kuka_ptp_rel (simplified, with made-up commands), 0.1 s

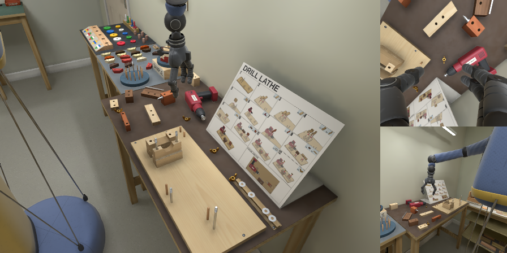R joints 92 43 -112 107 -69 -8 117, 729 -256 186, 7 -1 -100, 81 58 5, 87, tips 0 -57 176, 15 52 178, -15 53 178. Torso joints 937. Base. Camera 244 -1098 749, 41 66 -63, 85 -53 0

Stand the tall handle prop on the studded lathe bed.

PTP_REL {A1 0.57, A2 -2.19, A3 -0.34, A4 -1.78, A5 0.60, A6 0.73, A7 -3.11}
GRIP(82.8)
SET_index({index_x 0.0, index_y -1.4, index_z 0.0})
SET_middle({middle_x 0.0, middle_y -1.4, middle_z 0.0})
SET_torso({t1 -3.4})
